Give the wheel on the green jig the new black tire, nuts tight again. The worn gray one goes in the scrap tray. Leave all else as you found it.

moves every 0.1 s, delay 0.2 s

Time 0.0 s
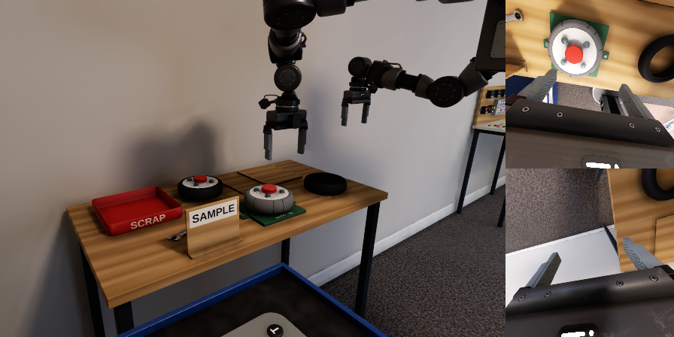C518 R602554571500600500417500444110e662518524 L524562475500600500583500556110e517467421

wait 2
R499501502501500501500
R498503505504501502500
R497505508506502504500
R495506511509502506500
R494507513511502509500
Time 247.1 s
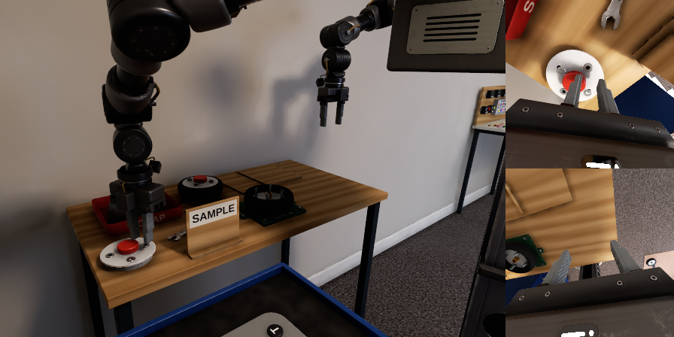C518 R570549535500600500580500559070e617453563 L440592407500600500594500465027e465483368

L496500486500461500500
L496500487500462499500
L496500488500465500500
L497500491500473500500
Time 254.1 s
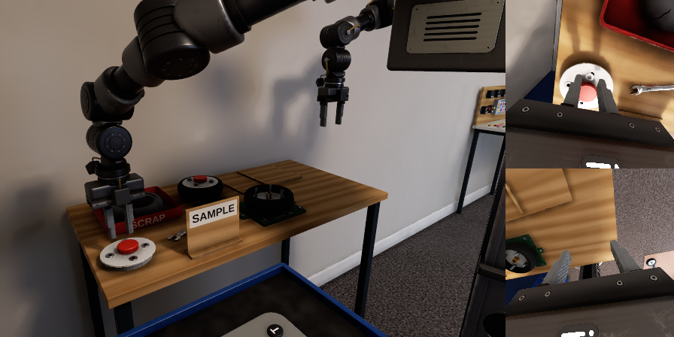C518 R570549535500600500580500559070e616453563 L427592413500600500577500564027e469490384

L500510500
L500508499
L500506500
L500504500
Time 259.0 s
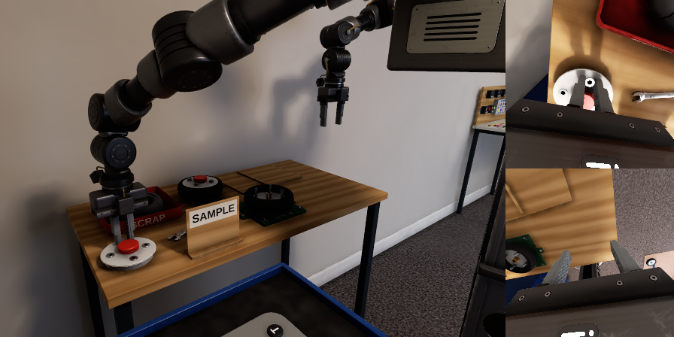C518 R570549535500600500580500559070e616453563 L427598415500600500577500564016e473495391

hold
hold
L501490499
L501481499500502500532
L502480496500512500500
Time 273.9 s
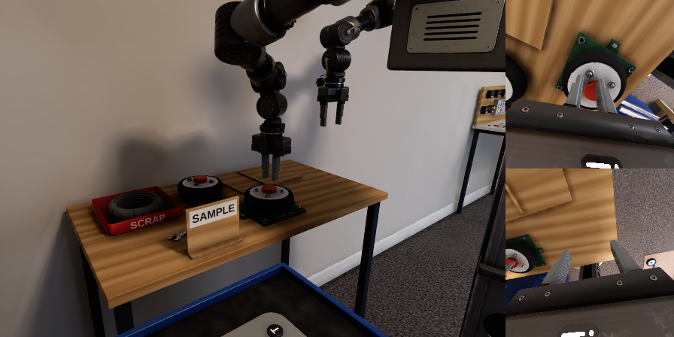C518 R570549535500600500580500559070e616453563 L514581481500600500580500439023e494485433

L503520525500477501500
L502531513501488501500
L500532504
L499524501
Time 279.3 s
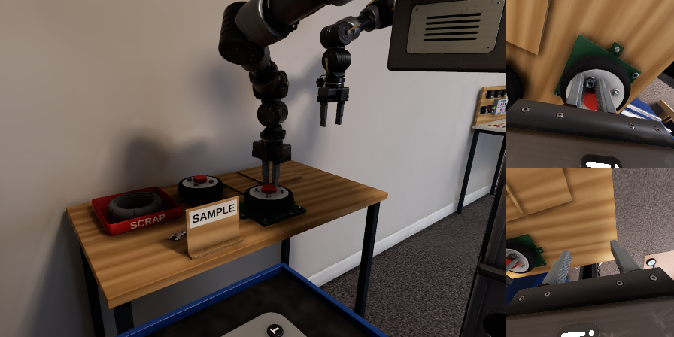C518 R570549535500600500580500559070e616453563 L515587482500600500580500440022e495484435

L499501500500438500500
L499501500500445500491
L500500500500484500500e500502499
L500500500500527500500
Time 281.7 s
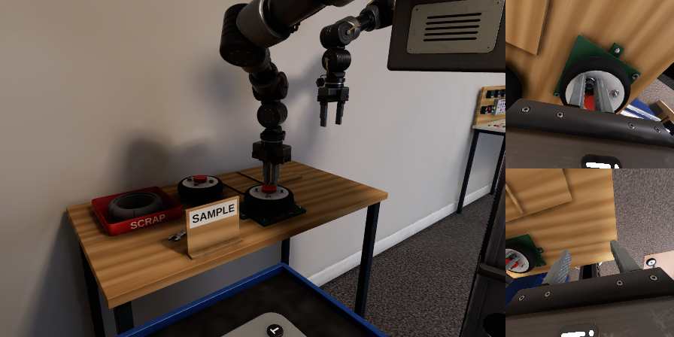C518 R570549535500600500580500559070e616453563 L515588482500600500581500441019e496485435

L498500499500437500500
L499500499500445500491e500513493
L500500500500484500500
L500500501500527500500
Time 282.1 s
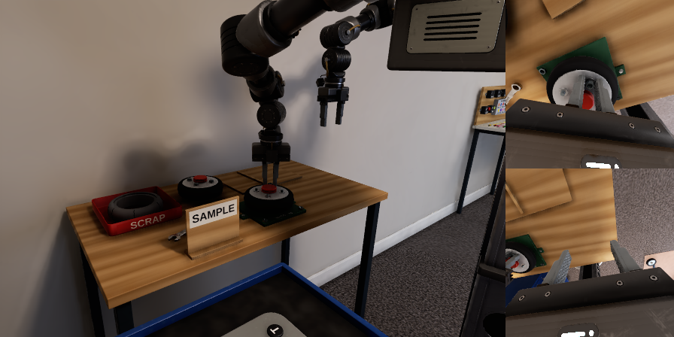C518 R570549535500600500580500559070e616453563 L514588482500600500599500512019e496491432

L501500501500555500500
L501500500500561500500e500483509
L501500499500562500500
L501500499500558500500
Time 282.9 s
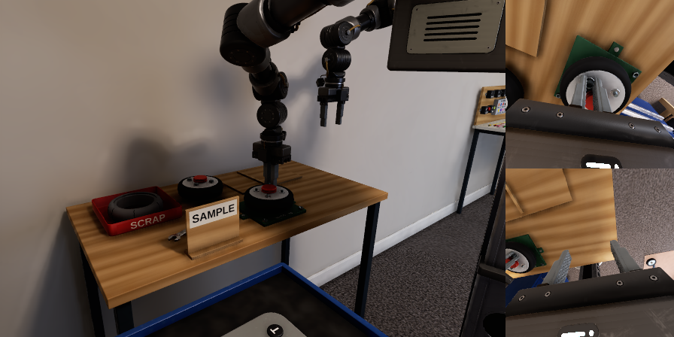C518 R570549535500600500580500559070e616453563 L515588482500600500574500433013e496484435

hold
hold
L499500500500477500506
L499500500500454500500e499510494
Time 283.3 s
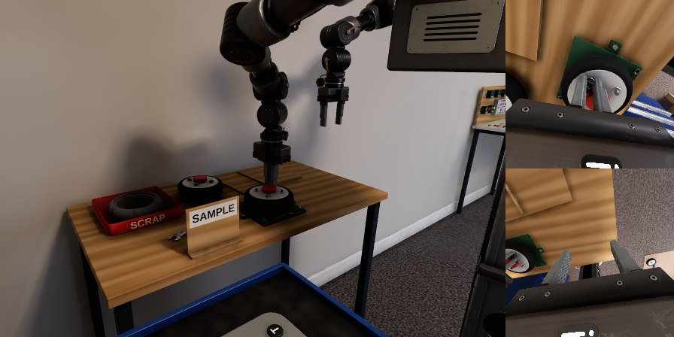C518 R570549535500600500580500559070e616453563 L515588482500600500572500431013e496484435

L498500500500439500500
L498500500500438500500
L499500500500438500500
L499500500500446500491
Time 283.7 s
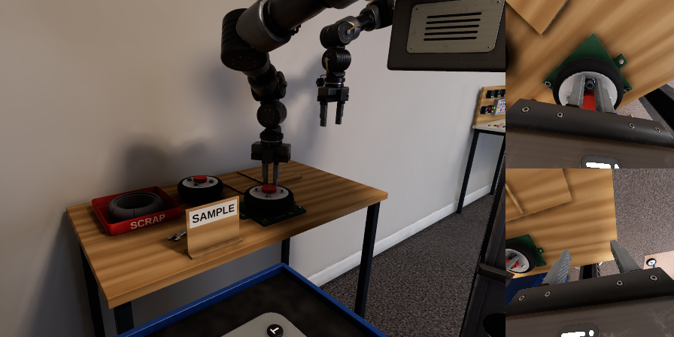C518 R570549535500600500580500559070e617453563 L515588482500600500598500482019e496487434

L500500500500484500500e500502499
L500500500500527500500
L501500500500555501500
L501500500500561501500
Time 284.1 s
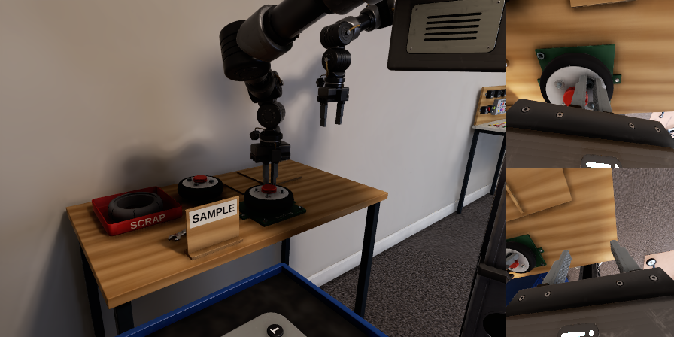C518 R570549535500600500580500559070e616453563 L514588482500600500594500534013e496493431

L501500499500563500500e500482509
L501500499500555500510
L500500499500516500506
L499500500500473500500
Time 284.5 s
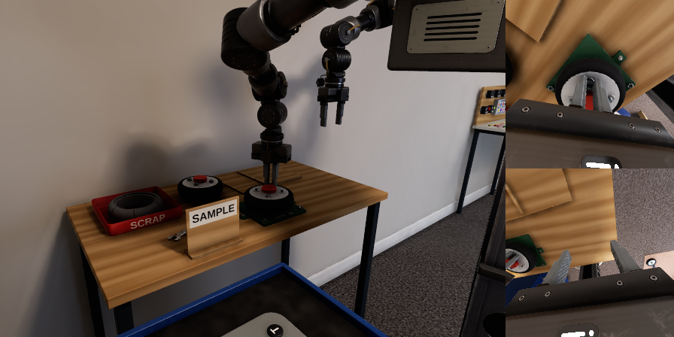C518 R570549535500600500580500559070e616453563 L515588482500600500587500450013e496487434

L498500500500445500500
L498500500500438500500e500515492
L499500499500438500500
L500500500500446500491
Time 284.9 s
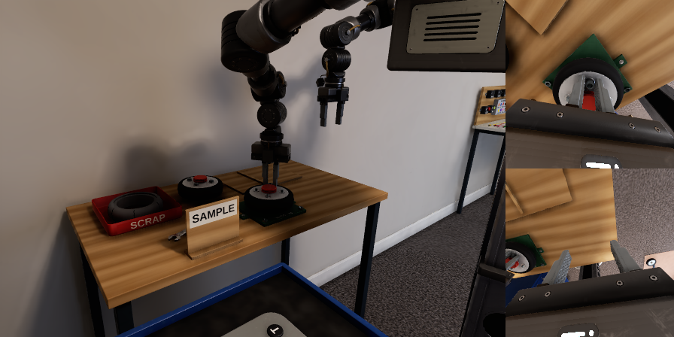C518 R570549535500600500580500559070e616453563 L515588483500600500596500472019e496488433

L500500500500484500500
L500500500500527500500
L501500500500555500500e499484508
L501500500500561500500
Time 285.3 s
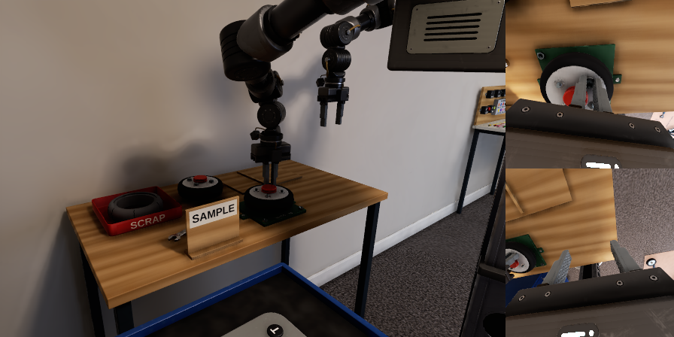C518 R570549535500600500580500559070e616453563 L514588482500600500596500528013e496493431

L501500500500561500500
L501500499500554500510
L500500499500515500506e500494503
L499500500500473500500
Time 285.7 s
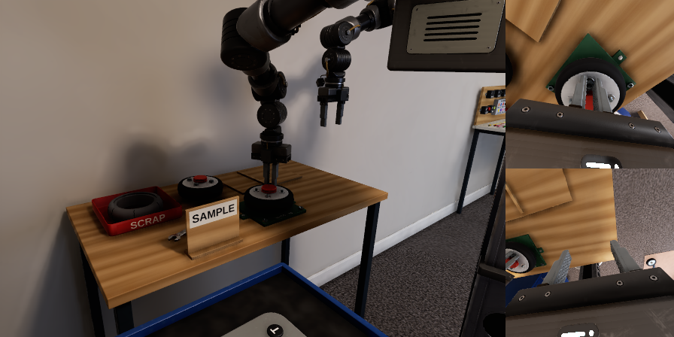C518 R570549535500600500580500559070e616453563 L515588482500600500587500451013e496487434

L498500500500445500500
L499500500500439500500
L499500499500438500500
L500500500500445500491e501512494
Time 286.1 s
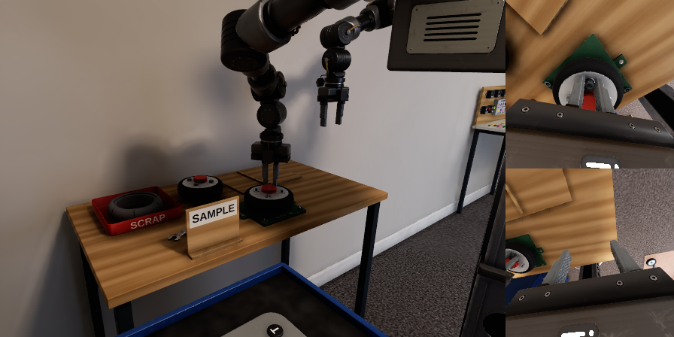C518 R570549535500600500580500559070e616453563 L514588482500600500598500482019e496488433

L499500500500484500500
L500500501500527500500
L501500500500555500500
L501500500500561501500
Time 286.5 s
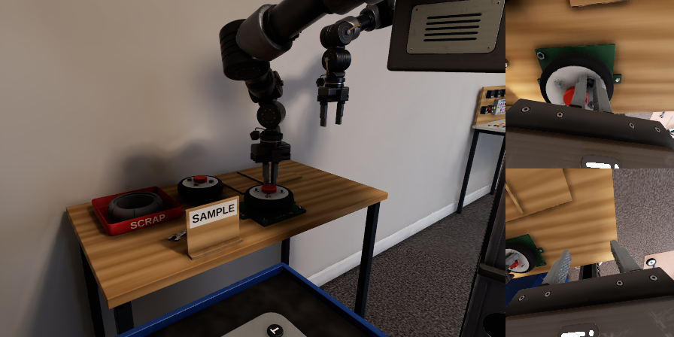C518 R570549535500600500580500559070e617453563 L514588482500600500596500528013e496492431

L501500500500562500500e500481508
L501500500500554500510
L500500500500516500506
L499500500500473500500
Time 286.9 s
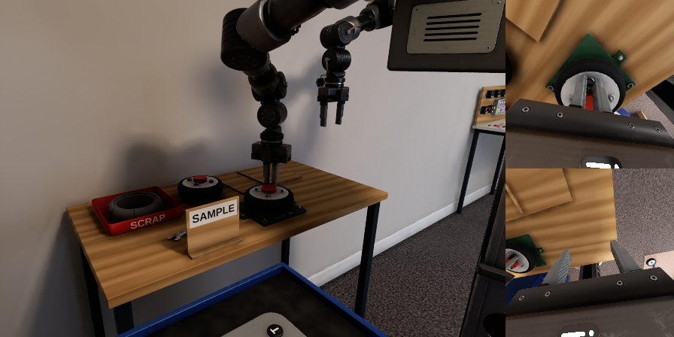C518 R570549535500600500580500559070e617453563 L515588482500600500587500450013e496487434

L499500500500445500500
L498500500500439500500e500515492
L498500499500439500500
L499500499500446500491
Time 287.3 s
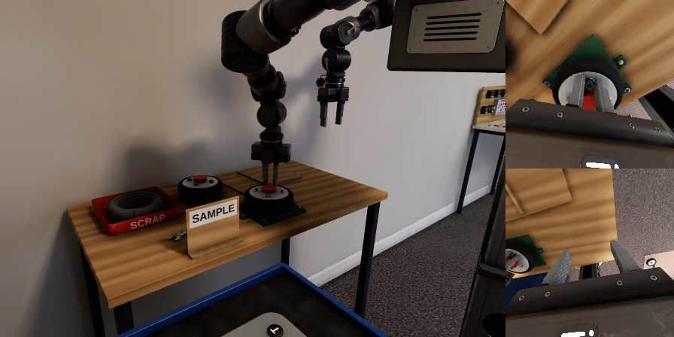C518 R570549535500600500580500559070e617453563 L515588483500600500596500472019e496488433

L500500500500484500500
L500500500500527501500e499491504
L501500500500555501500
L501500500500562500500
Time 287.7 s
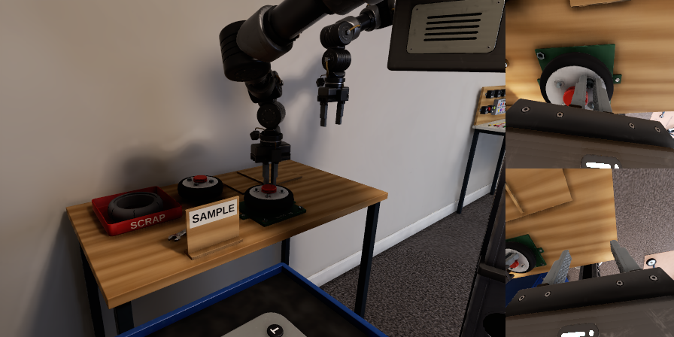C518 R570549535500600500580500559070e617453563 L514588482500600500596500528013e496493431

L501500499500561500500
L501500499500558500500e501483509
L500500499500539500500
L500500500500518500500
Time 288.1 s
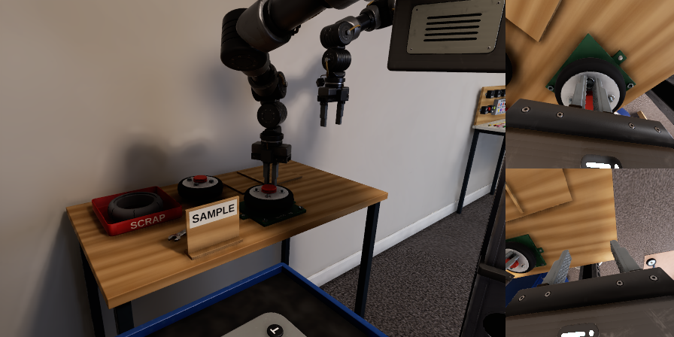C518 R570549535500600500580500559070e617453563 L515588482500600500587500451013e496487434

hold
hold
L499500500500477500506
L499500500500454500500
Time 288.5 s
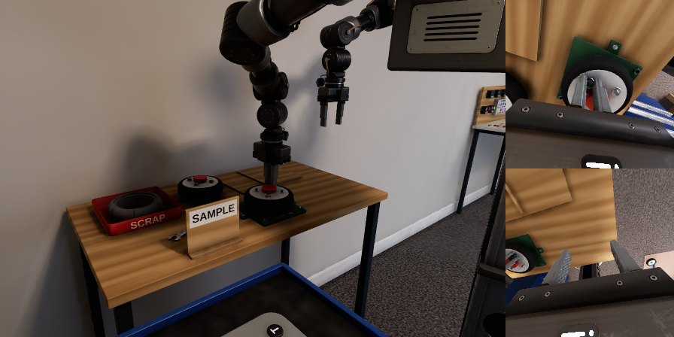C518 R570549535500600500580500559070e616453563 L515588482500600500572500430013e496484435

L498500500500439500500
L499500500500437500500e500515493
L498500500500437500500
L499500500500446500491
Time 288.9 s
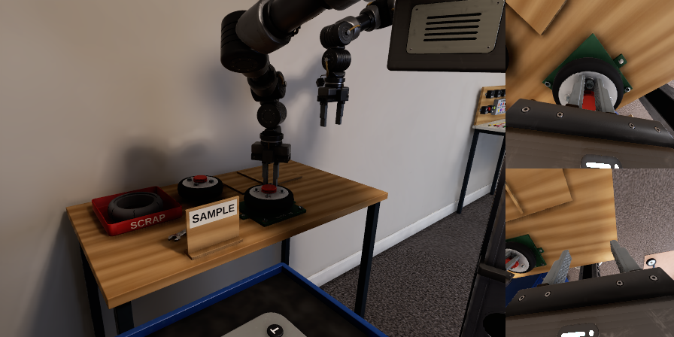C518 R570549535500600500580500559070e616453563 L514588482500600500598500482019e496488433

L500500500500484500500
L501500500500527500500
L501499500500555500500
L501499500500561500500e500481510
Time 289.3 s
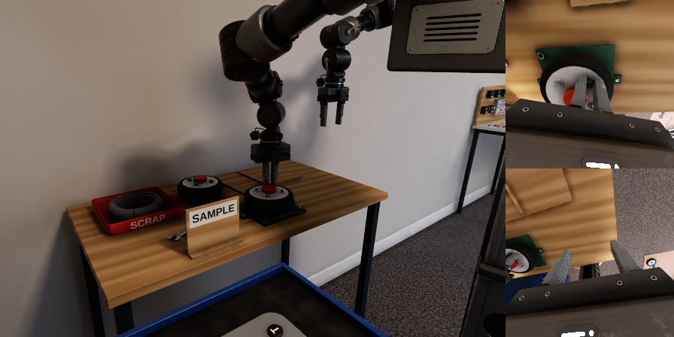C518 R570549535500600500580500559070e617453563 L514588482500600500594500534013e496493431

L501499500500562500500
L501499499500554500510
L500499499500515500506
L499499500500473501500
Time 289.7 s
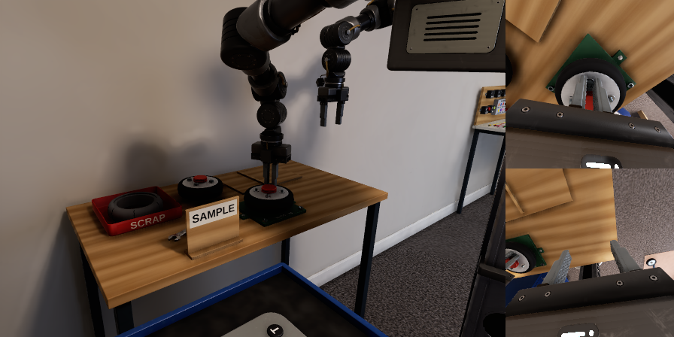C518 R570549535500600500580500559070e617453563 L515588482500600500587500450013e496487434

L499499500500445500500e499513493
L499500500500439500500
L498500500500439500500
L499501499500446500491
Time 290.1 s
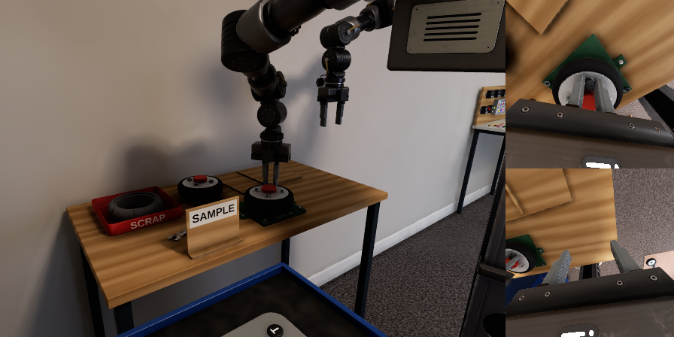C518 R570549535500600500580500559070e616453563 L515587482500600500598500482019e496488433

L500500499500484500500
L500500500500527500500e499491504
L501500500500555500500
L501500500500562500500
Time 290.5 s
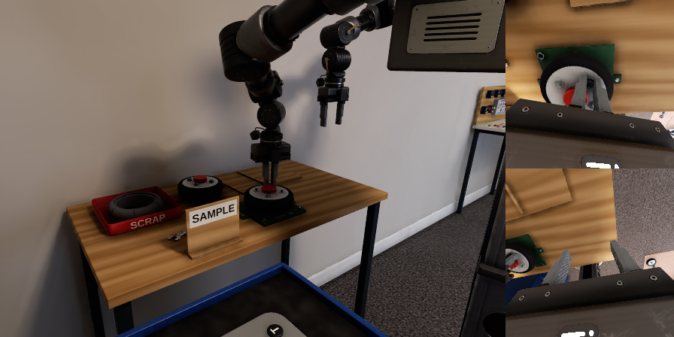C518 R570549535500600500580500559070e617453563 L514587482500600500596500528013e496493431

L501500499500562501500
L501500499500554501506e501484508
L500500499500516500500
L499500500500473500500
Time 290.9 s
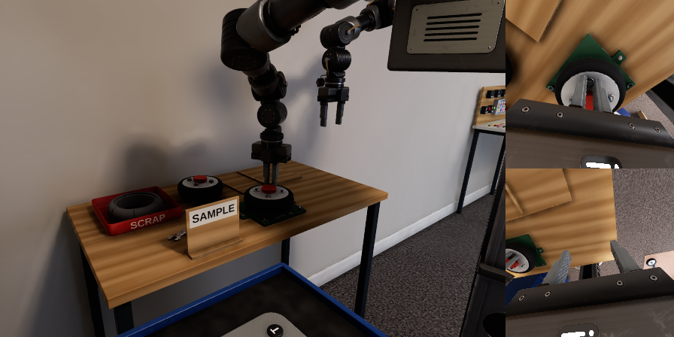C518 R570549535500600500580500559070e617453563 L515588482500600500587500450013e496487434

L499500500500445500500
L498500500500438500500e500516492
L498500500500438500500
L499500500500446500491
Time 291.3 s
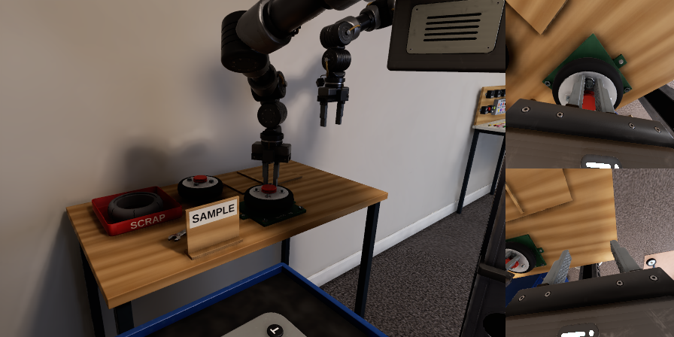C518 R570549535500600500580500559070e616453563 L515588482500600500596500472019e496488433

L500500500500484500500
L500500500500527500500e499491504
L501500500500555500500
L501500500500562500500
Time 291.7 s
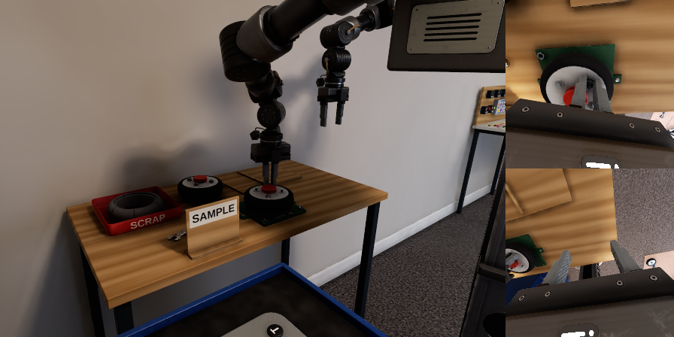C518 R570549535500600500580500559070e617453563 L514588482500600500596500528013e496493431

L501500499500562500500
L501500499500554500510e500483507
L500500499500516500506
L499500500500473500500
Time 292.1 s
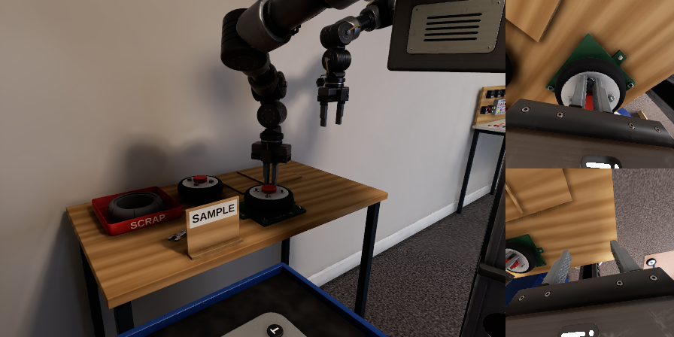C518 R570549535500600500580500559070e617453563 L515588482500600500587500450013e496487434

L499500501500445500500
L498500500500438500500
L498500499500438500500e500515492
L499500499500446500491
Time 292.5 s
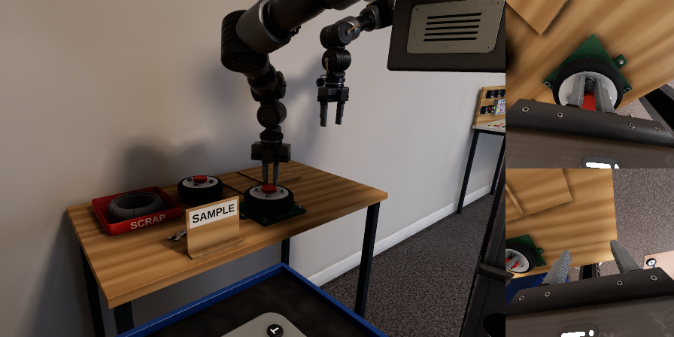C518 R570549535500600500580500559070e616453563 L515588483500600500598500482019e496488433

L500500500500484500500
L501500500500527500500
L501500500500555501500
L501500500500562500500e500482509
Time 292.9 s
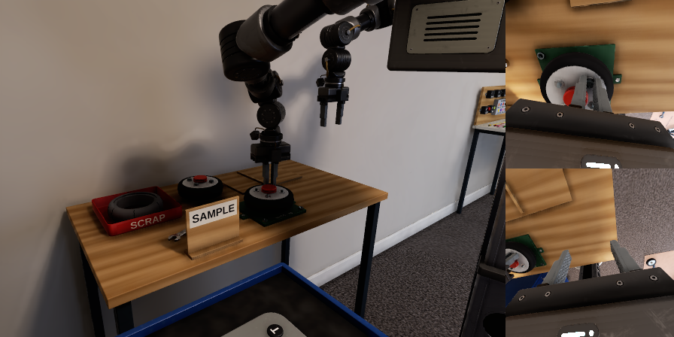C518 R570549535500600500580500559070e616453563 L514588482500600500596500528013e496493431

L501500500500562500500
L501500499500557500500
L500500499500539501500
L500500499500518500500
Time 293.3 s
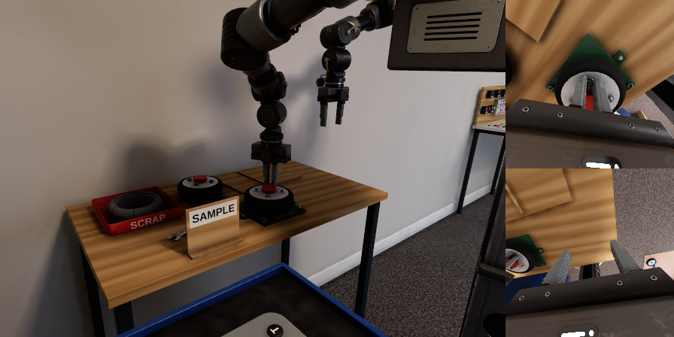C518 R570549535500600500580500559070e616453563 L515588482500600500587500450013e496487434

L500500500500504500500
hold
hold
L499500500500477500510
L499500501500454500506e499510494
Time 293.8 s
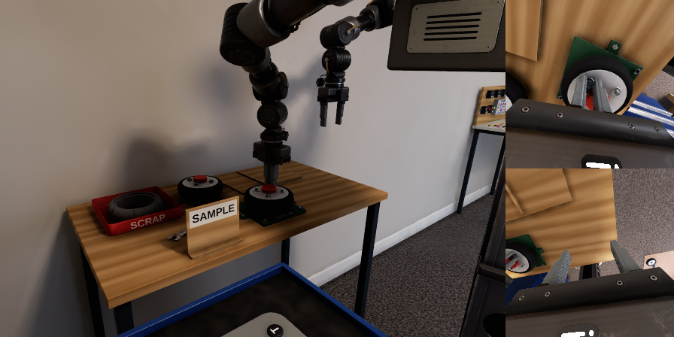C518 R570549535500600500580500559070e616453563 L515588482500600500572500431013e496485435

L499500500500439500500
L499500500500438500500
L498500499500438500500
L499500500500446500491
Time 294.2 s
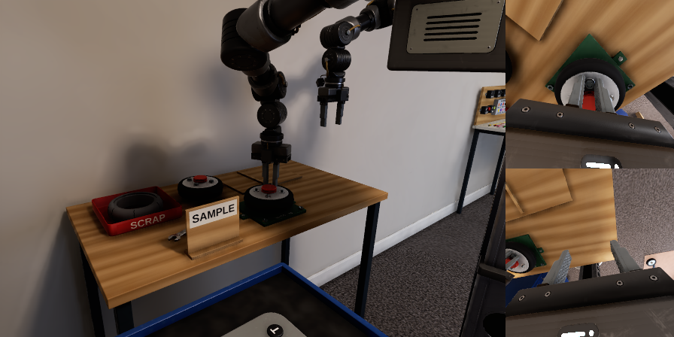C518 R570549535500600500580500559070e616453563 L515588483500600500592500462018e496488433

L500500500500484500500e500502499
L500500500500527500500
L501500500500555500500
L501500500500561500500
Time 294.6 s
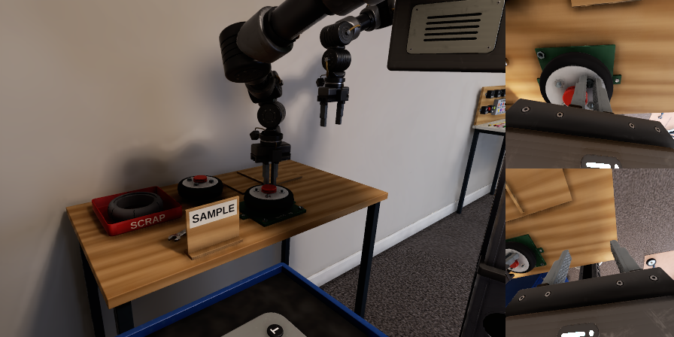C518 R570549535500600500580500559070e617453563 L514588482500600500594500534013e496493431

L501500500500561500500e500481508
L501500499500555500510
L500500499500517500506
L499500500500473500500
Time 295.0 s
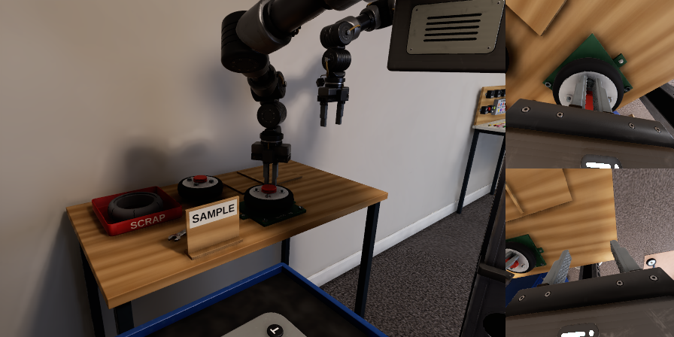C518 R570549535500600500580500559070e617453563 L515588482500600500592500460013e496487434

L498500500500445500500
L498500500500439500500e500515492
L498500500500438500500
L499500500500446501491
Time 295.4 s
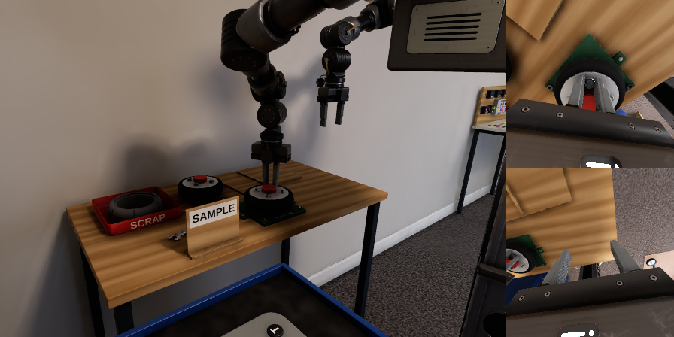C518 R570549535500600500580500559070e617453563 L515588483500600500593500462019e496488433

L500500500500484500500
L500500500500527500500
L501500500500555500500e499485508
L501500499500561501500
